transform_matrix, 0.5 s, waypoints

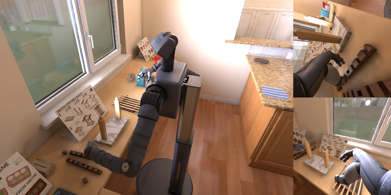R 322 -330 322, 10 60 -79, 96 15 24, 53, tips 15 12 124, 24 81 125, 6 81 126, -10 40 66, -21 39 60. L 484 312 60, 57 5 -82, -8 100 0, 38, tips 15 -20 124, 24 -73 125, 6 -73 125, -10 -40 66, -22 -39 60. Base. Camera -146 929 1059, 27 -78 -56, -94 -33 0
right matrix: -0.263 0.960 0.101 0.322 0.783 0.151 0.604 -0.330 0.564 0.238 -0.791 0.322; gripper: 0.053; thumb: 0.015 0.012 0.124; index: 0.024 0.081 0.125; middle: 0.006 0.081 0.126; ring: -0.010 0.040 0.066; little: -0.021 0.039 0.060
left matrix: -0.819 -0.076 0.568 0.484 -0.061 0.997 0.045 0.312 -0.570 0.002 -0.822 0.060; gripper: 0.038; thumb: 0.015 -0.020 0.124; index: 0.024 -0.073 0.125; middle: 0.006 -0.073 0.125; ring: -0.010 -0.040 0.066; little: -0.022 -0.039 0.060
base: 0.000 0.000 0.000

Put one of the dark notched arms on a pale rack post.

right index: 0.024 0.080 0.125; little: -0.021 0.039 0.059
left matrix: -0.815 -0.077 0.575 0.506 -0.062 0.997 0.046 0.314 -0.577 0.002 -0.817 0.020; gripper: 0.037; middle: 0.006 -0.072 0.126
